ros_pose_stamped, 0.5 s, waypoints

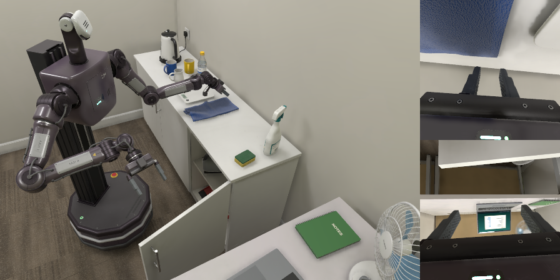R 508 -290 876, 71 -41 -57, 50 87 0, 110. L 571 673 779, 49 51 -71, -73 68 -1, 34. Camera 952 -1010 1802, -21 74 -64, 96 29 2
right_pose: {position: {x: 0.5077, y: -0.2901, z: 0.8764}, orientation: {x: 0.228, y: 0.857, z: -0.118, w: 0.446}}
right_gripper: {position: 0.1100}
left_pose: {position: {x: 0.5708, y: 0.6727, z: 0.7794}, orientation: {x: -0.368, y: 0.847, z: 0.150, w: 0.352}}
left_gripper: {position: 0.0336}

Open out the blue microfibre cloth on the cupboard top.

right_pose: {position: {x: 0.5081, y: -0.2899, z: 0.8763}, orientation: {x: 0.228, y: 0.857, z: -0.118, w: 0.446}}
left_pose: {position: {x: 0.5702, y: 0.6734, z: 0.7525}, orientation: {x: -0.367, y: 0.847, z: 0.154, w: 0.352}}
left_gripper: {position: 0.0206}
